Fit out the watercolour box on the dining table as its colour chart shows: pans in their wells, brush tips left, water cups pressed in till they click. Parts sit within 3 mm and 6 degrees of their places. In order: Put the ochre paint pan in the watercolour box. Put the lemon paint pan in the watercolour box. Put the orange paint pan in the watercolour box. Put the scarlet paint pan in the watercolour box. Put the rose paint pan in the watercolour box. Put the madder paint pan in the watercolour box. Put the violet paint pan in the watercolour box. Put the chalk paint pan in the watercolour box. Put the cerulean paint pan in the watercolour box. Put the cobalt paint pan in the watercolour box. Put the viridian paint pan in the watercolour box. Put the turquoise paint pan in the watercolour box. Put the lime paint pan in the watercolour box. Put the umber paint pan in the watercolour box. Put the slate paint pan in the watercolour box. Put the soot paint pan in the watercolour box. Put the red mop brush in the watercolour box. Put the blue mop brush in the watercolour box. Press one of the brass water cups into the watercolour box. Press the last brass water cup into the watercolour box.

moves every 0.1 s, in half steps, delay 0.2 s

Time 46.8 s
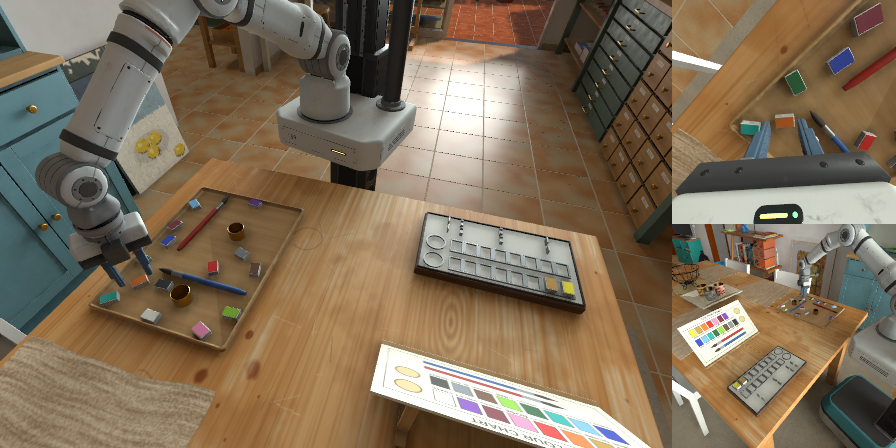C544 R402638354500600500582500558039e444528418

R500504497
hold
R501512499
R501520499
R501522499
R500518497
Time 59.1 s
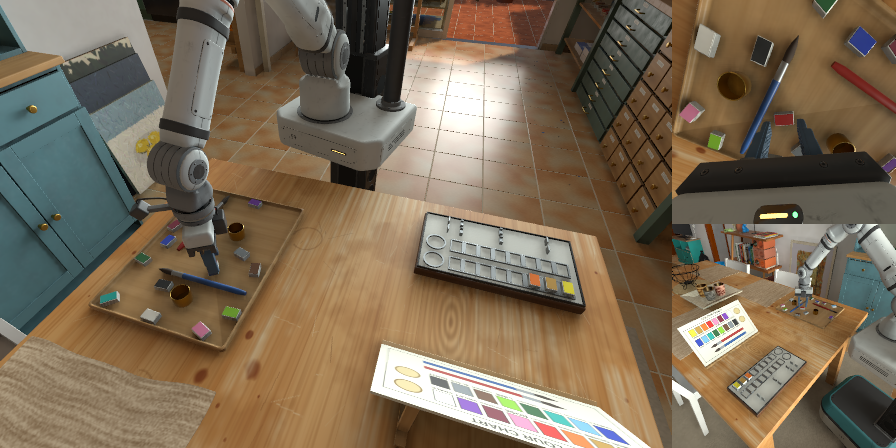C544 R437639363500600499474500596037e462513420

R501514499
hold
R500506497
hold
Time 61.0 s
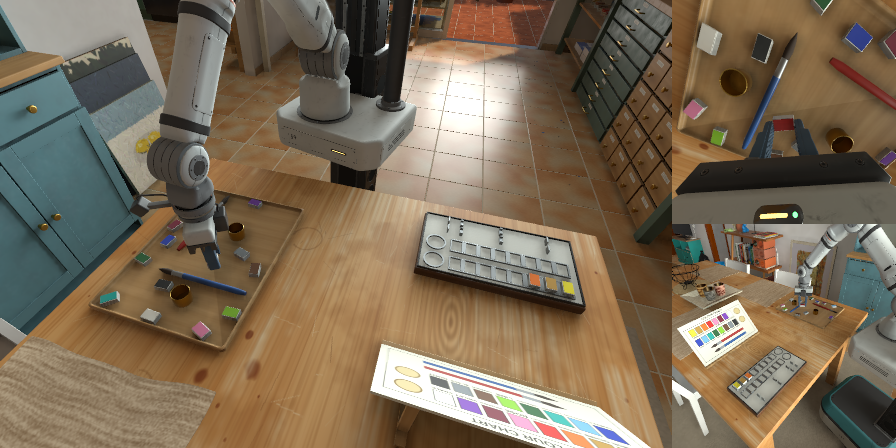C544 R441633363500600500477500597030e465509423

R600492490501510499500
R607502491500510497500
R610504491500510497500
R607502491500510497500
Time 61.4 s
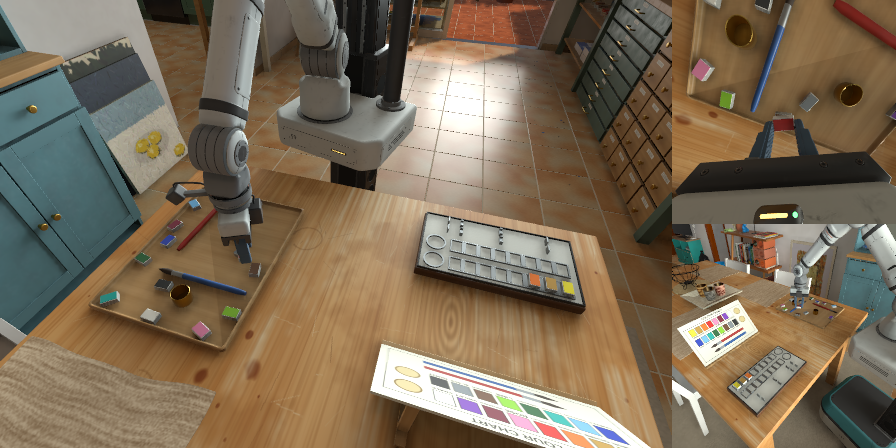C544 R461630362501600500484501599030e476505424

R607504491498510496500
R607504491498510496500
R610504491498512496500
R610504491498512496500
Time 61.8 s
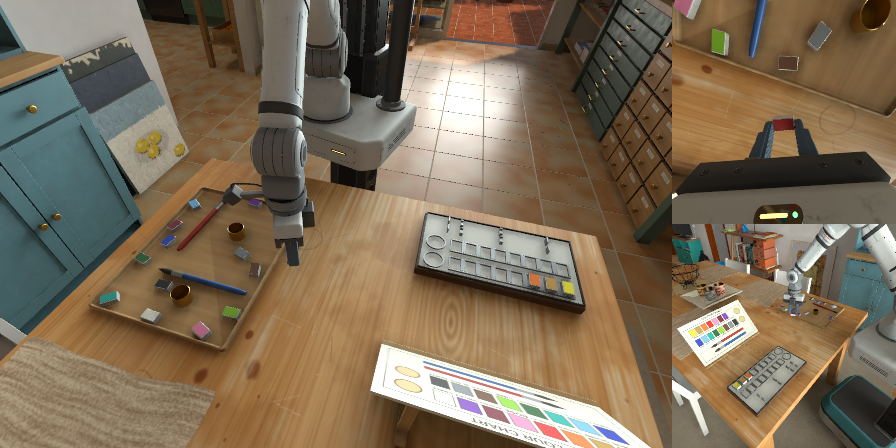C544 R485630360502600498491502600030e488504424

R607504491498510496500
R607504491498510496500
R607504491498510496500
R608502489498510496500
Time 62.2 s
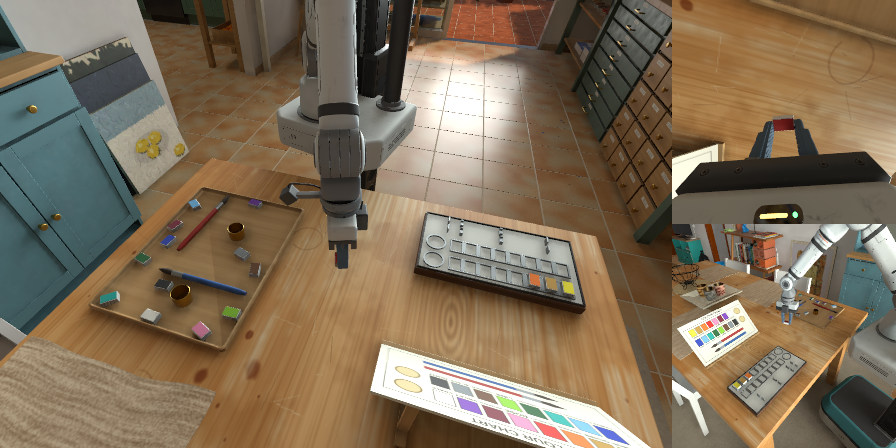C544 R508630359504600497500503600030e499504423

R608502489497510495500
R607502491497510495500
R607502491498510496500
R607504491498510496500
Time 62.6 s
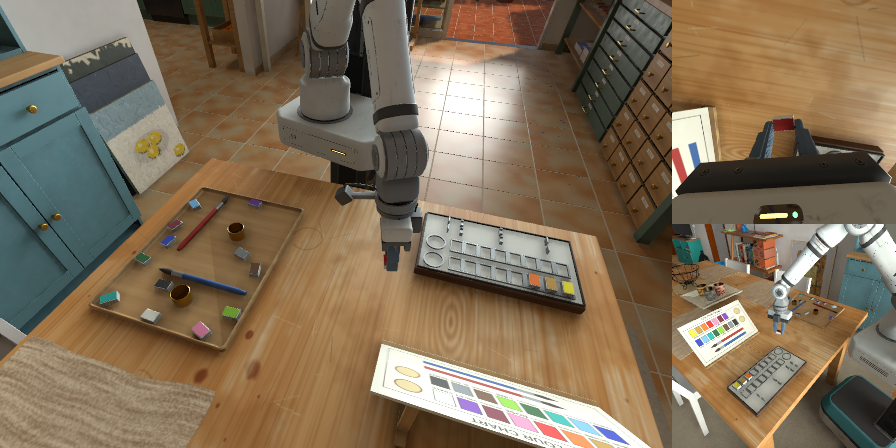C544 R532630357507600494508505600030e510506423

R608504489498510496500
R607504491498510496500
R607504491499510499500
R607502491499510499500
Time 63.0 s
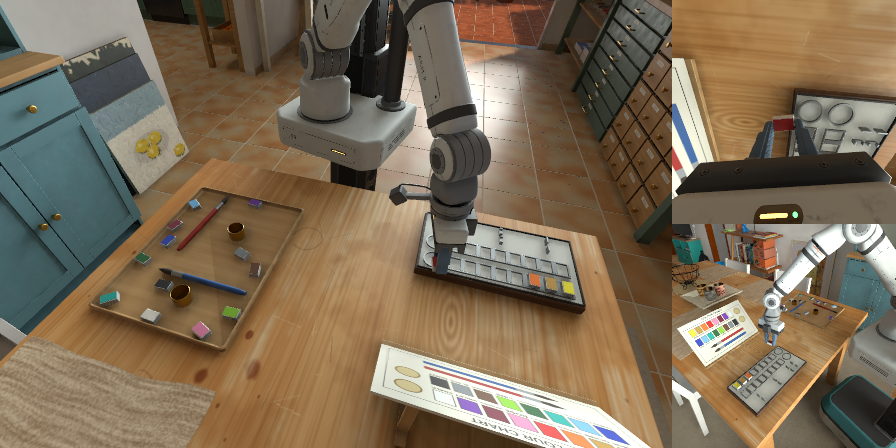C544 R555630355509599492516506599030e522511423

R607502491498510496500
R604504491498512496500
R596506491500512497500
R576510493499510499500
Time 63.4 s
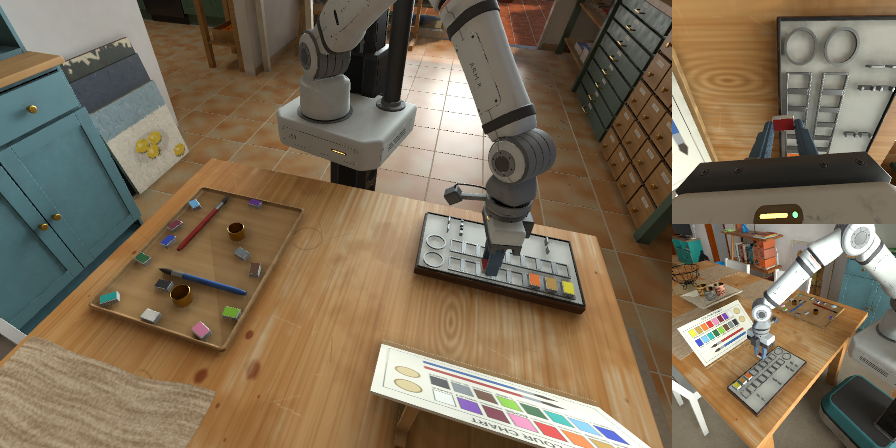C544 R578630354509599490524507597030e534517423

R549518496499508499500
R525522496499506499500
R511518497
R503512497
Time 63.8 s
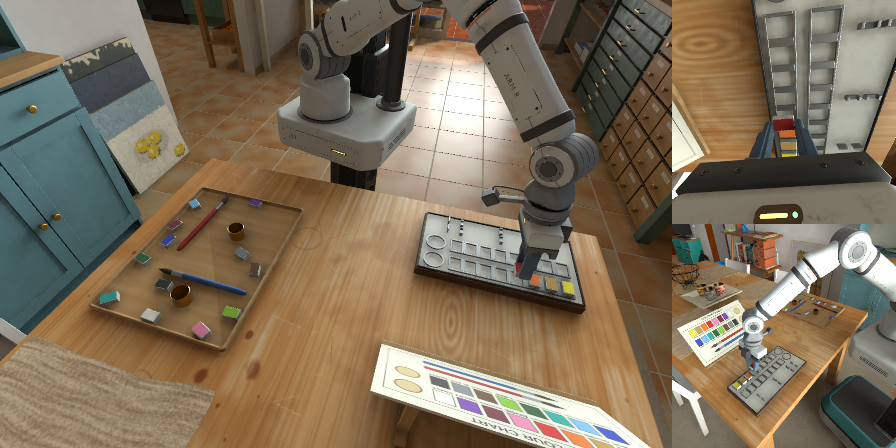C544 R590632353509599489530508595030e541523422

hold
hold
hold
R500512497
R500520497501500499500
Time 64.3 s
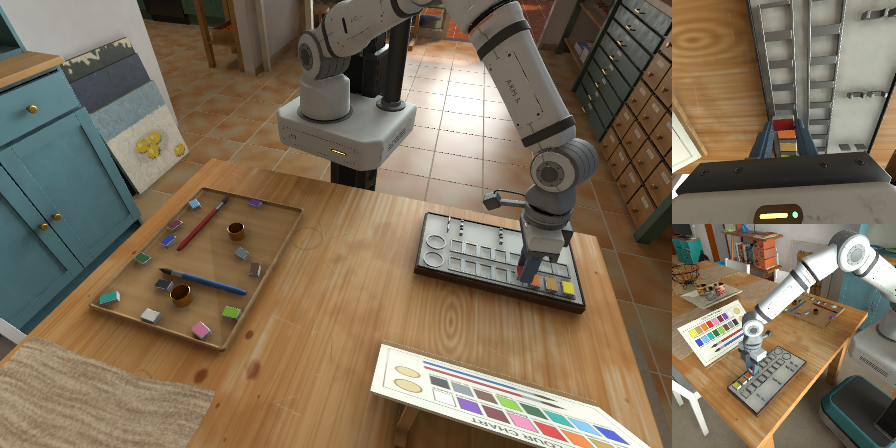C544 R591634353509599489530508595030e541524422

R501520499
R500514500
R499508504
R496506504501500501500
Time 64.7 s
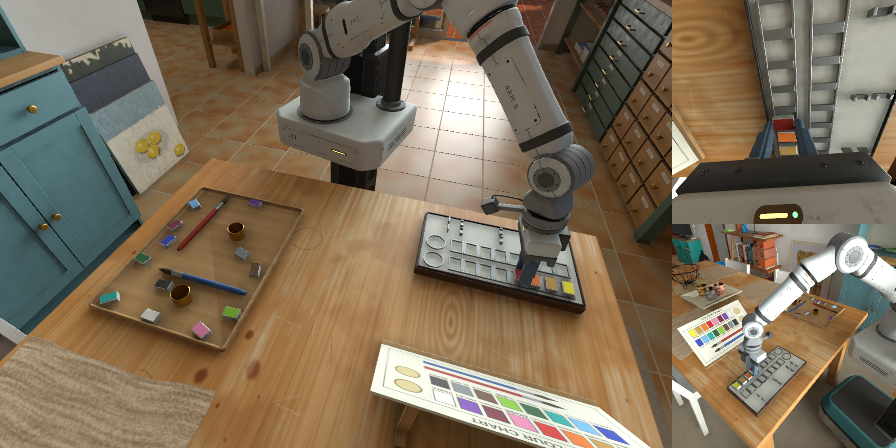C544 R591636353510599489530507595030e541526421

R499508501509500508500
R499510499516500512500
R500510497516500512500
R500508497510500509500
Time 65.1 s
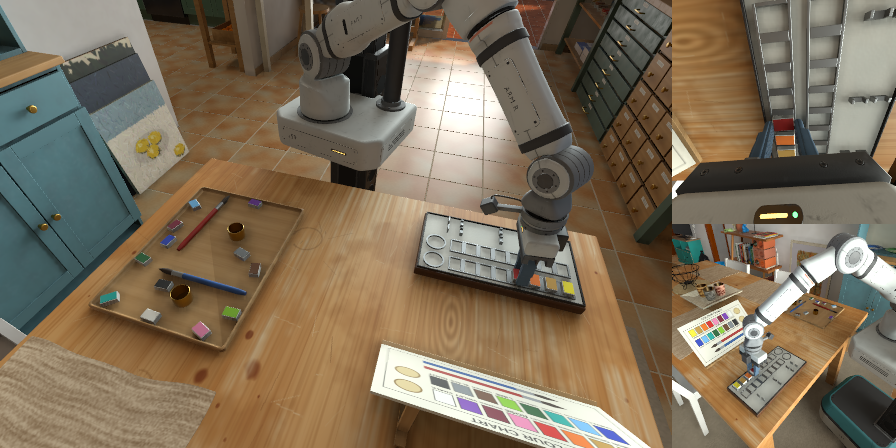C544 R590637354506600493530505595030e543529420

R500506497506500505500
hold
hold
R501504499499500499507
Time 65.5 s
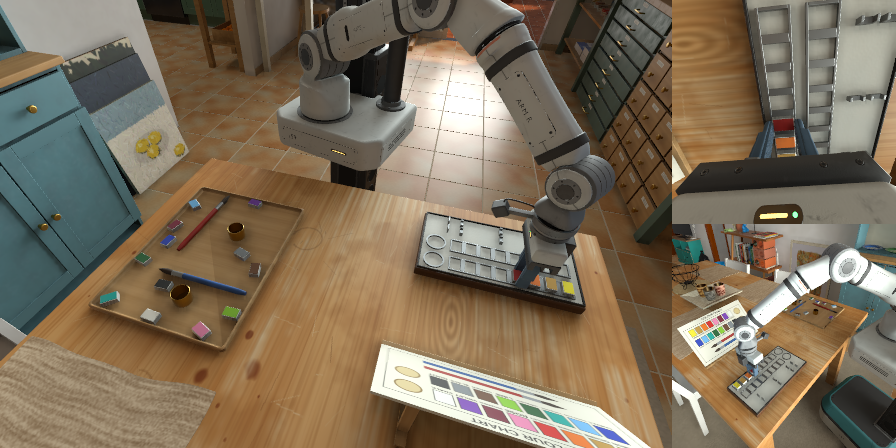C544 R590638354500600501530499595030e544533418

hold
hold
hold
R500502497
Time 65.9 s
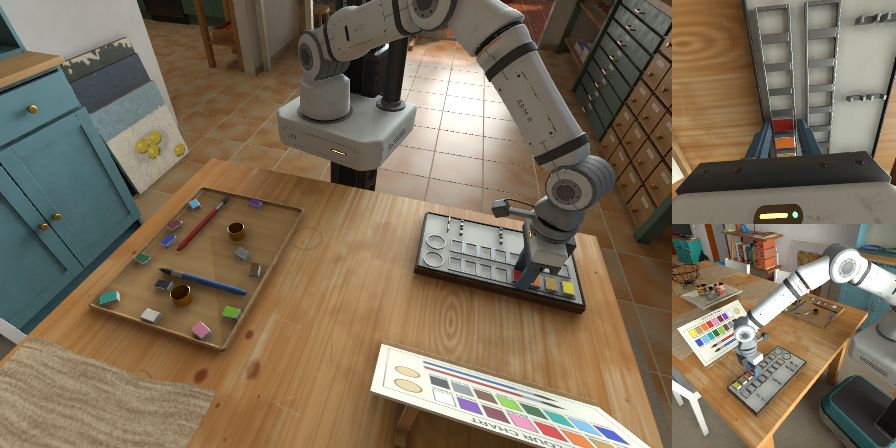C544 R591638354501600500530500595037e544532418

R500494497
R497484497
R493474496500496500500
R483470495501490501500
R460480491501484501500
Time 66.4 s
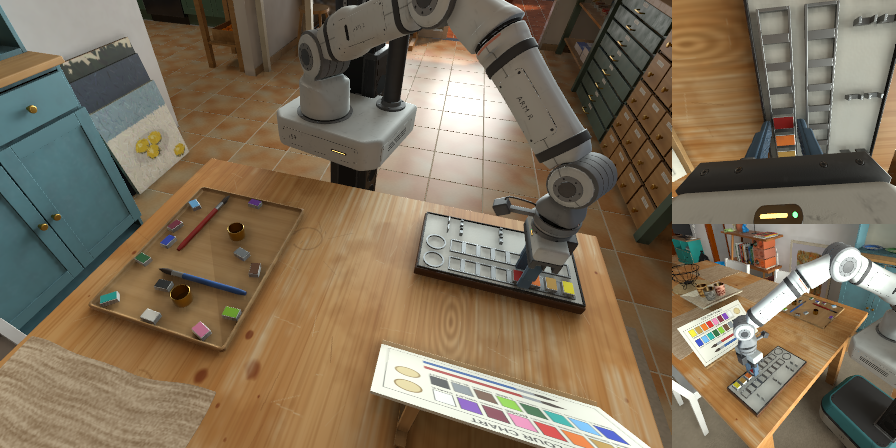C544 R590635354501600500530500595037e543530419

R436494488500480500500
R413502484500478500500
R398502482500478500500
R391504481500478500500
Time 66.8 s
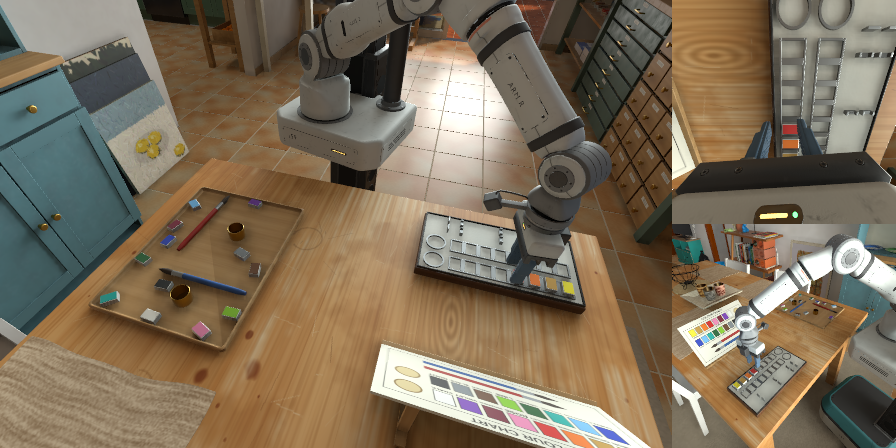C544 R580631352501600500518500598037e536524418

R391504481500478500500
R393504479501478501500
R393504479501478501500
R391504481499478501500
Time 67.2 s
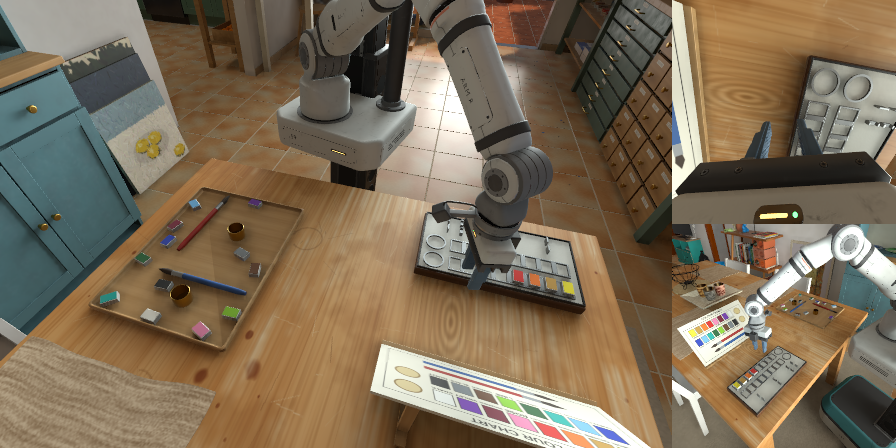C544 R557631348501600500501500600037e524519416

R391502481499478501500
R391502481500478500500
R393504479501478501500
R391504481500478503500
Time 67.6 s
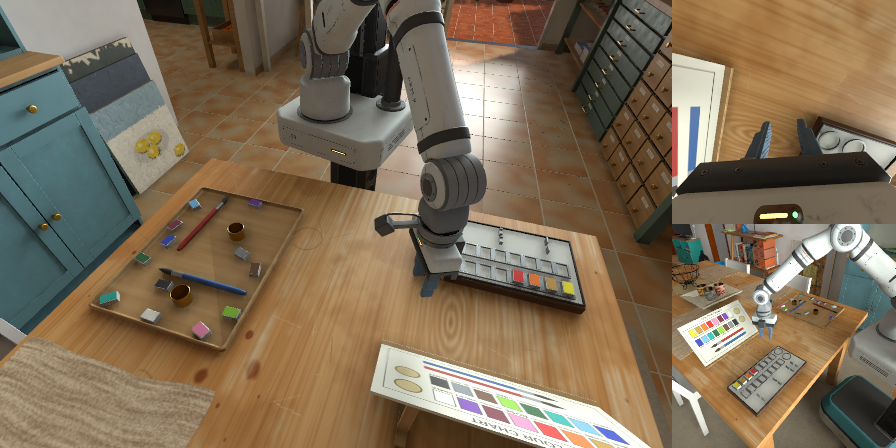C544 R533631344501600500484500599037e511516414

R391504481499478501500
R391504481500478500500
R393504479500478500500
R393504479499478501500
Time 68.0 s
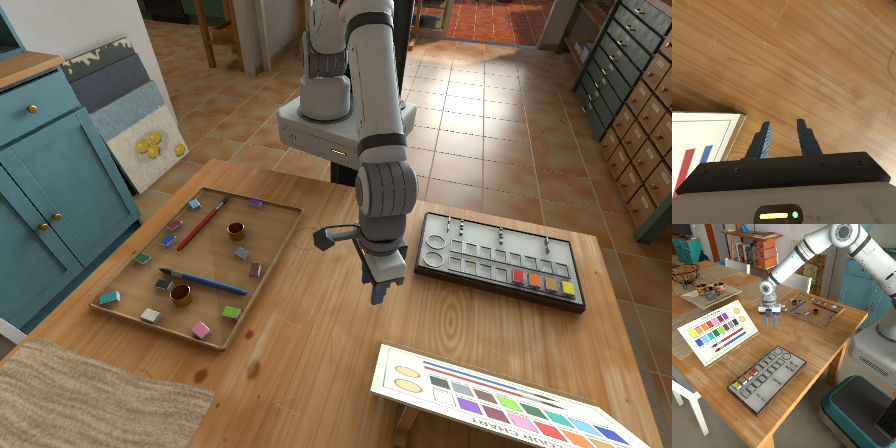C544 R509631340500600500468500595037e499516412

R393502482499478501500
R391502481501478501500
R393504479501478501500
R393506479499478501500
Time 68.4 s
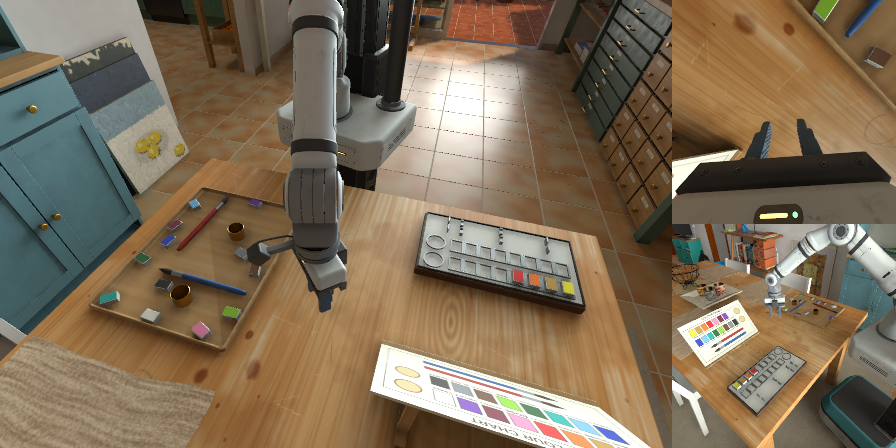C544 R486631336500600500453500588037e487518410

R391504481499478501500
R393504482500478500500
R394504481500478500500
R405508483499478501500
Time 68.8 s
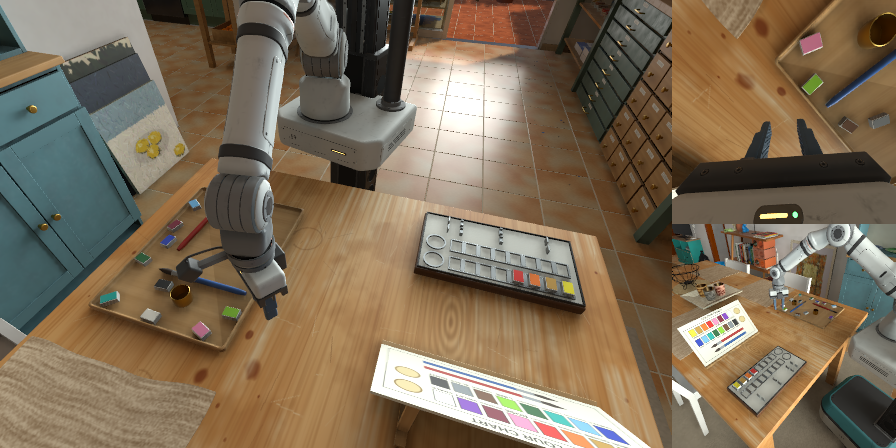C544 R463631332500600500438500579037e475523408

R420514485499478501500
R446526489501480501500
R470536492501484501500
R488530495499490501500
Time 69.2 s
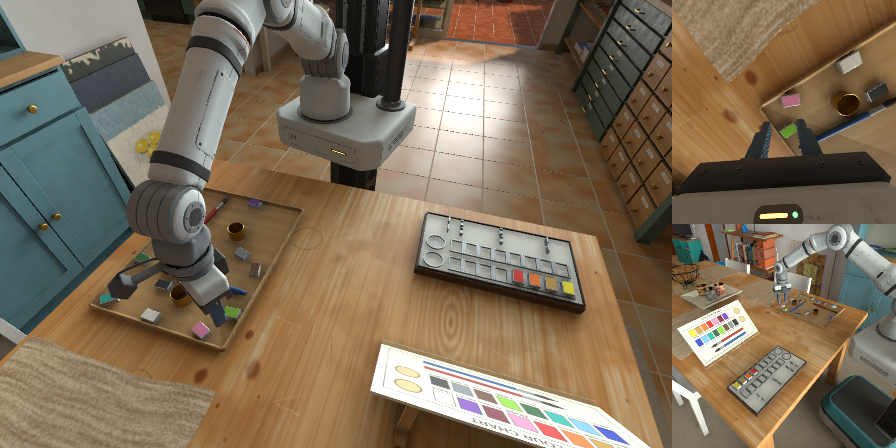C544 R443633329500600500426500567037e466531406

R497520497
R499510499500498500500
hold
hold
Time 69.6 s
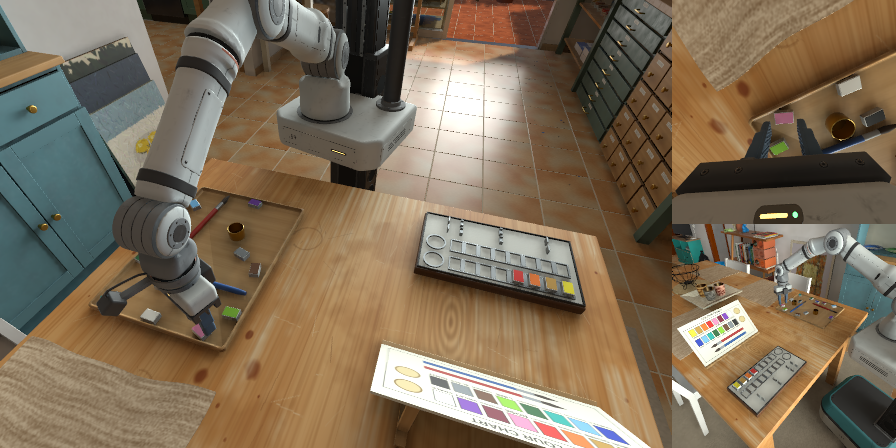C544 R441638329500600500422500563037e465533405

R501502499
R501504499
R501512499
R500520500
R499522499
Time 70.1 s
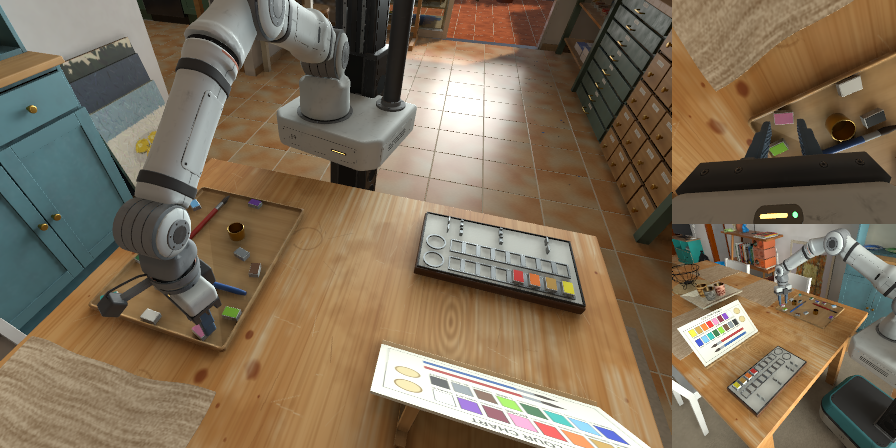C544 R441638329500600500422500562037e465534405

R500518497
R500514497
hold
hold
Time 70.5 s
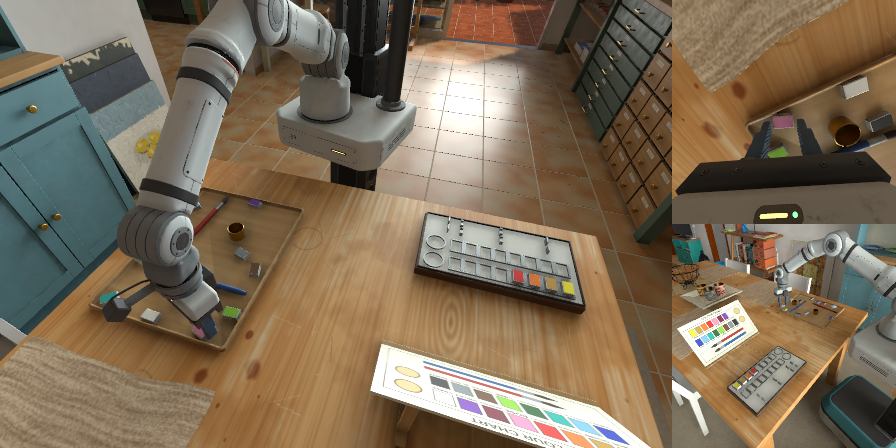C544 R441641329500600500422500562037e465535404

R501504499
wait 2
R499504499500502500491
hold
R500504497500500500500
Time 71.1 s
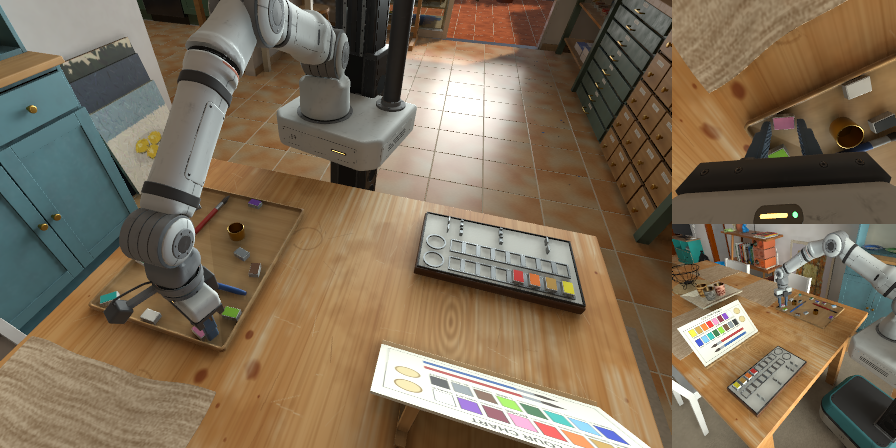C544 R441642329500600500422500563037e465536404

hold
R501502499
R500492500
R501480499
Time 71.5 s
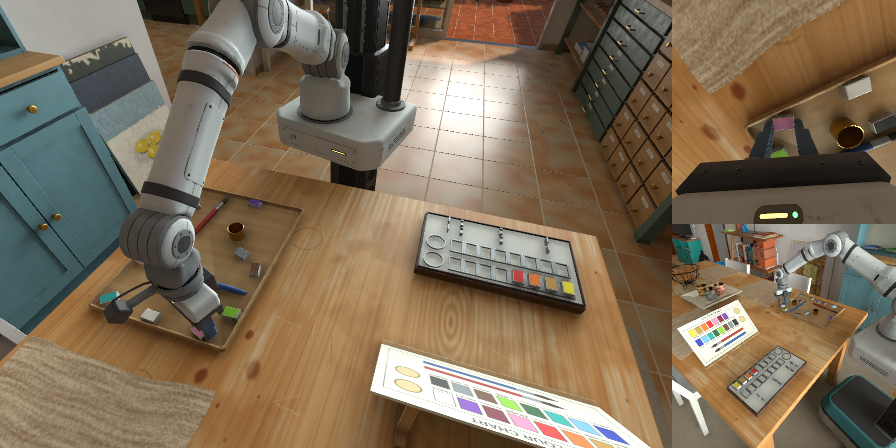C544 R441642329500600500422500563030e465536404

R506464500500504500500
R517456502500510500500
R537458506500516500500
R560470511501520499500
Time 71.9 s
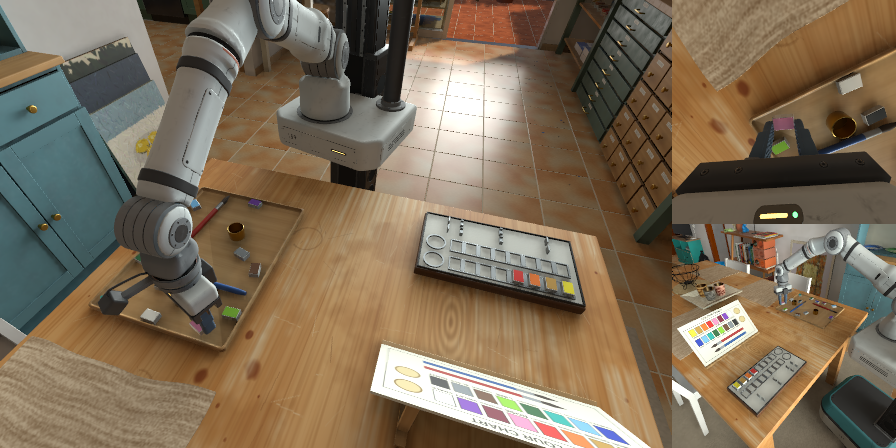C544 R442634329500600500424500565030e466531406

R582484514501522499500
R596498516501522499500
R603504517501522499500
R604504518501522496500
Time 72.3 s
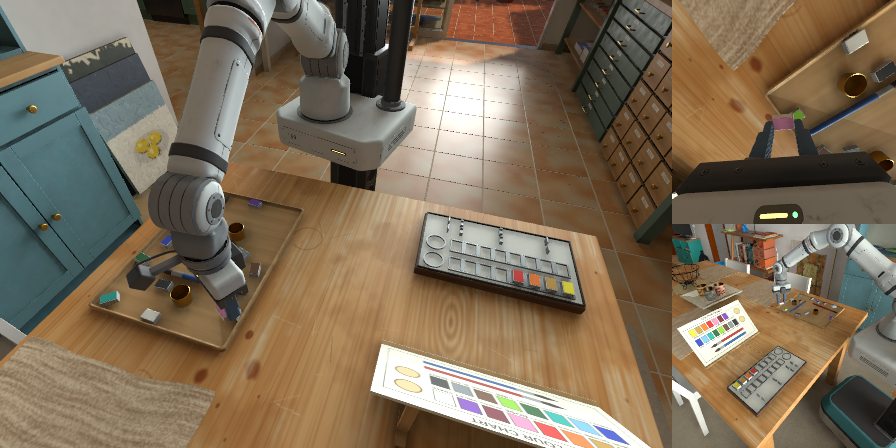C544 R459630332500600500436500576030e475522409

R604502518501522496500
R604504518501522496500
R606504516501522496500
R604504518501522496500
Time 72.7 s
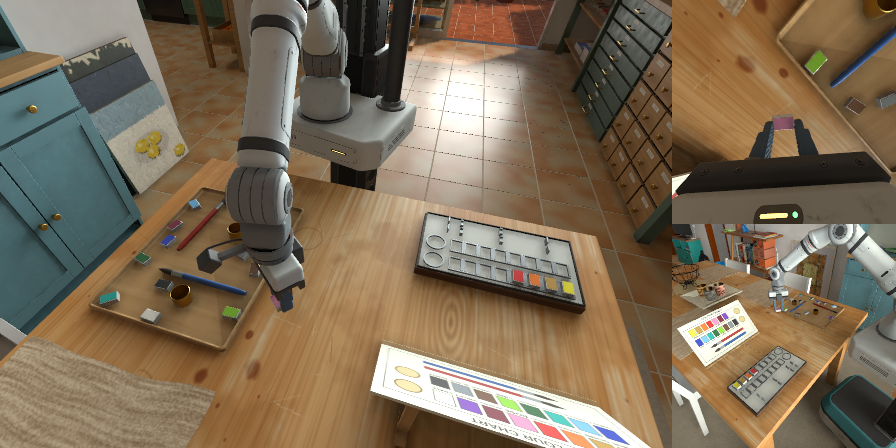C544 R481630336503600500449501586030e486517411

R604502518498522496500
R604504518498522496500
R604504518500522494500
R604502515500522494500
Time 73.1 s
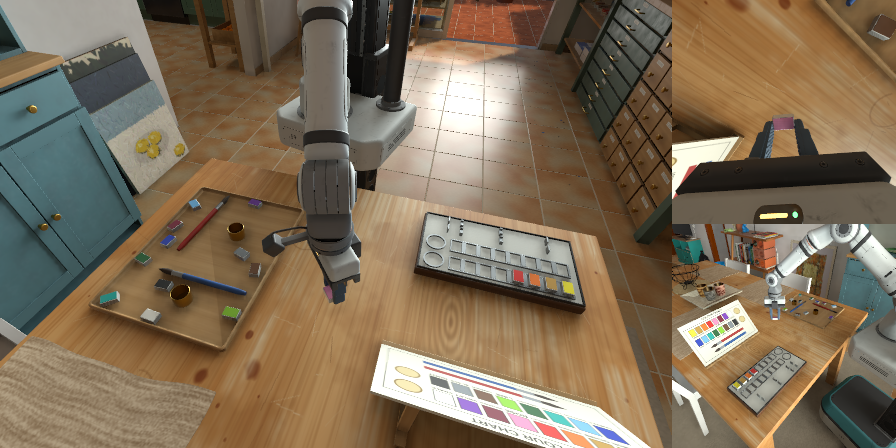C544 R504630341505600498465503593030e497514414

R604502515500522494500
R604504518500522497500
R604504518500522497500
R603504517498522496500
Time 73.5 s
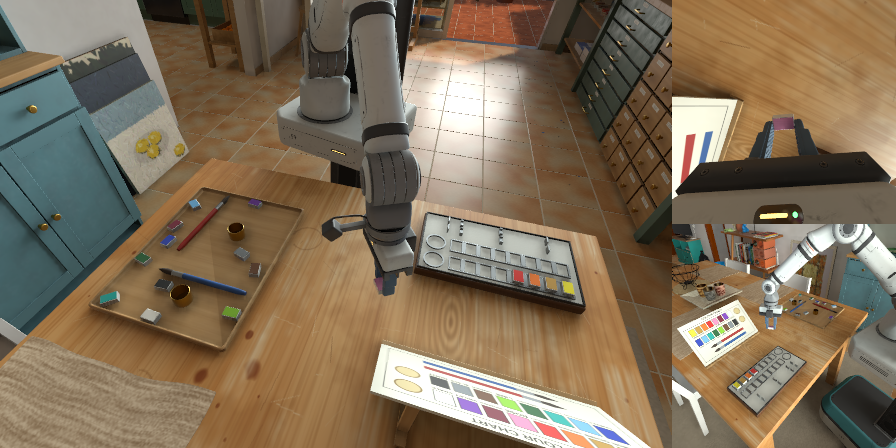C544 R527630345508600497481505598030e508513416

R603504517498522496500
R603504517498520496500
R604502515498520496500
R603502517498522496500
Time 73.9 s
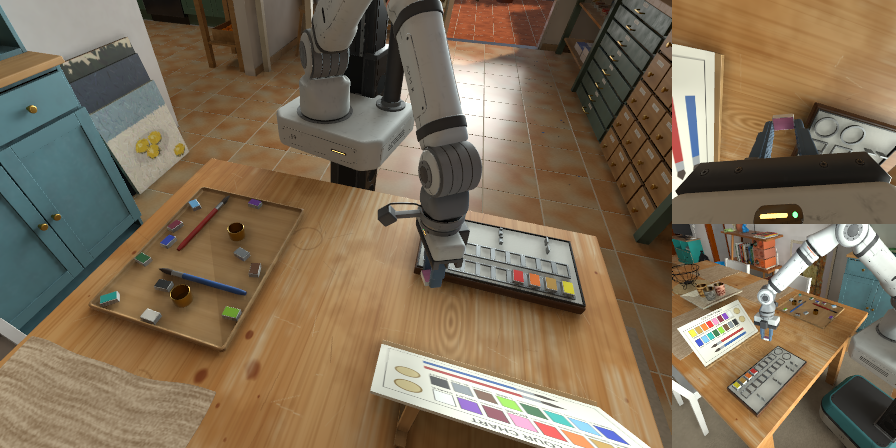C544 R549630349509599494497506600030e519513419

R603504517500522497500
R600504517500522497500
R592504514500522497500
R574506513500522497500
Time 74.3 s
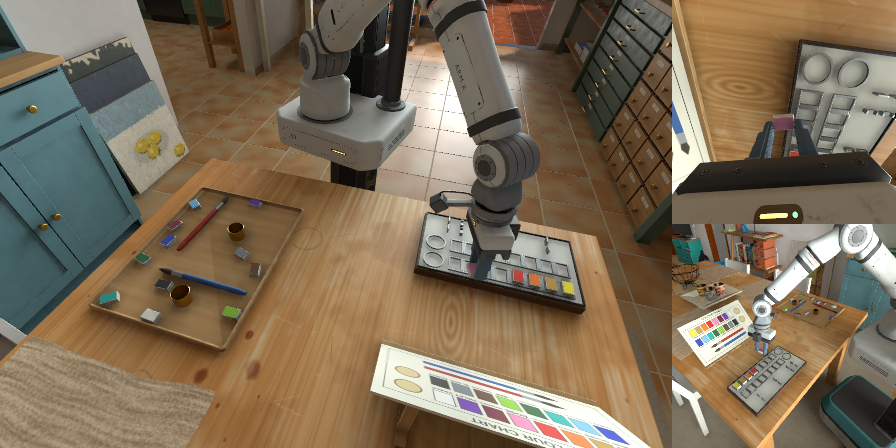C544 R572630353510599492514507599030e530516422

R550514507499520499500
R527520503500518500500
R511520499
R504514498501504499500
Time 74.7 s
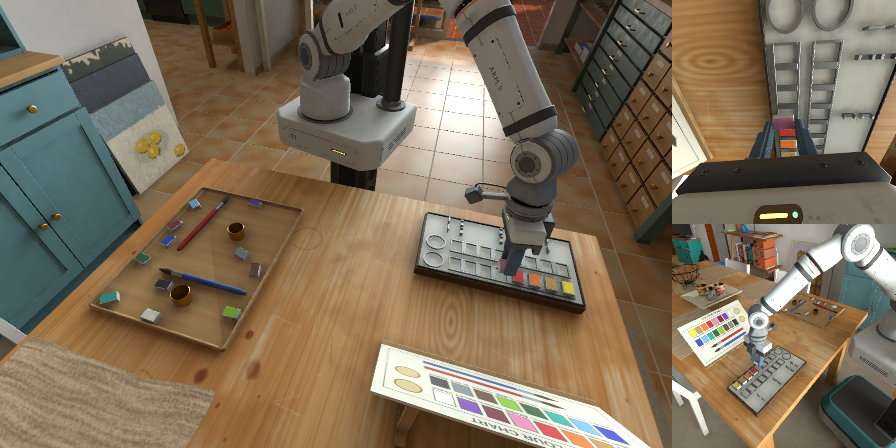C544 R583632355509599490529508595030e537519423

R500508497
hold
hold
hold
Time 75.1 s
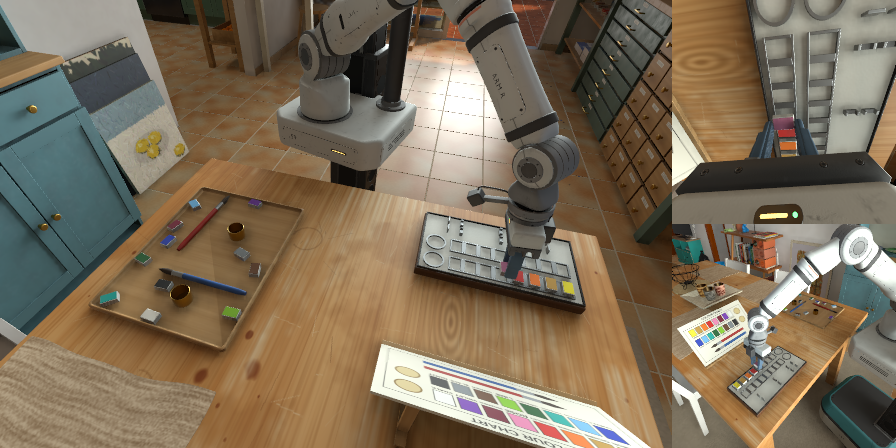C544 R584633355509599490531507595030e537520423

R500514500
R500522500
R500520497
R500514497
R499508501
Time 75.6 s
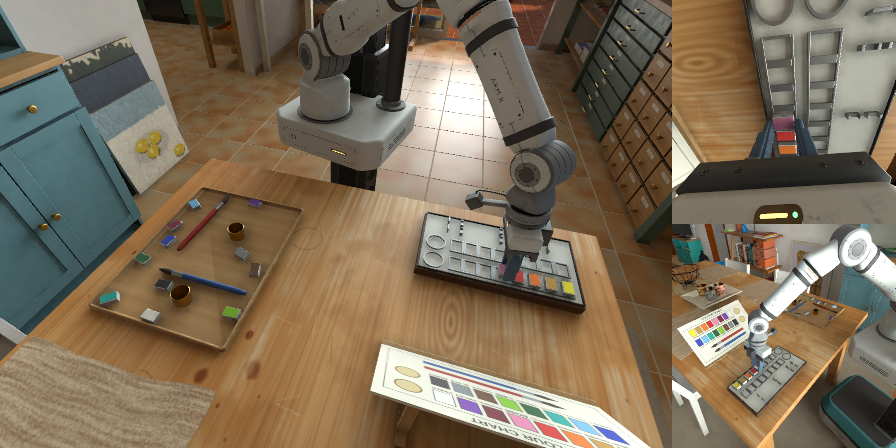C544 R584636355509599490531507595030e538522422

R498506506501500501500
R497508503507500507500
R499508499515500513500
R500510497515500513500
